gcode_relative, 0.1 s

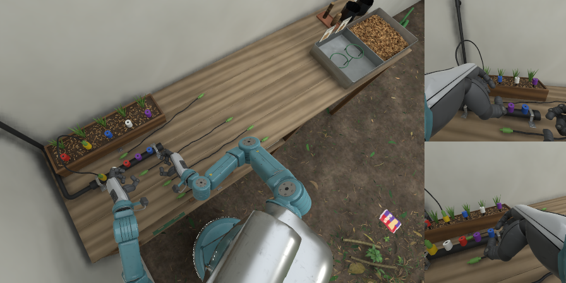R 540 -92 115, 70 44 -57, 62 -77 15, 15, tips 17 26 106, 17 67 108, 7 44 74. L 586 13 181, 27 -70 -66, -96 -13 -25, 14, tips 17 -26 106, 17 -67 108, 6 -44 74. Base. Camera 261 23 1047, 17 -33 -93, -80 -60 7

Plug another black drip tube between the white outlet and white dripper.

T1 G91 G1 X0.0 Y0.0 Z0.0 A0.0 B0.0 C0.0 S14.8
T2 G91 G1 X0.0 Y0.0 Z0.0 A0.0 B0.0 C0.0 S14.3
M100 (base) -9.9 12.1 -1.7
